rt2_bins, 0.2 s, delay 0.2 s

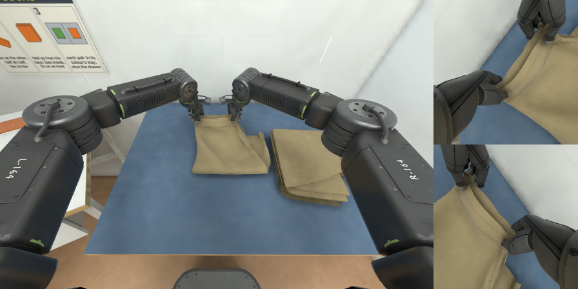R 650 -67 89, -24 -6 -97, 94 24 -24, 0, tips 15 44 100, 13 57 105, 3 53 104, -10 46 101, -24 52 92. L 643 77 90, -25 5 -97, -95 21 25, 0, tips 14 -51 100, 21 -62 105, 3 -59 105, -10 -57 102, -23 -58 92. Base. Head 0 49. Camera 134 0 541, 66 0 -75, 0 -100 0

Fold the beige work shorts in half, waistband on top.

0 133 128 116 128 128 128 255 128 128 128 128 128 128 128 128 128 128 127 128 128 128 128 133 128 116 127 128 129 255 128 128 128 128 128 128 128 128 128 128 128 128 128 128 128 128 128 128 128 128
